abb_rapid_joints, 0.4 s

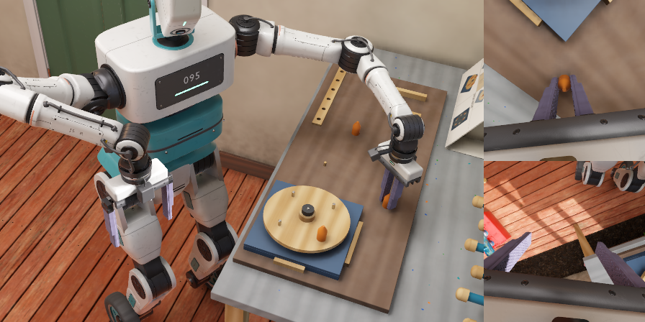R joints -22 128 28 125 120 -72 47, 350 -280 181, 0 0 -100, 0 100 0, 128. L joints 82 49 -86 72 -94 86 -77, 550 366 39, 0 -1 -100, -99 16 0, 23. Torso joints 362. Base. Camera 1240 -733 1312, -56 47 -68, 61 79 4
T_ROB_R: MoveAbsJ [-22.0,128.2,28.4,125.2,120.4,-71.5,46.9], vmax, fine, tool0;
T_ROB_R: g_MoveTo 128.0;
T_ROB_L: MoveAbsJ [82.3,49.2,-86.3,71.7,-93.8,86.3,-76.5], vmax, fine, tool0;
T_ROB_L: g_MoveTo 23.0;
Set_torso [362.1];
Set_base [0.0,0.0,0.0];

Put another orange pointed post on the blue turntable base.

T_ROB_R: MoveAbsJ [-21.7,128.2,28.6,125.1,120.6,-71.9,46.8], vmax, fine, tool0;
T_ROB_L: MoveAbsJ [85.2,49.5,-89.2,72.3,-91.8,86.3,-76.1], vmax, fine, tool0;
T_ROB_L: g_MoveTo 14.1;
Set_torso [359.9];
Set_base [-0.1,0.0,0.0];
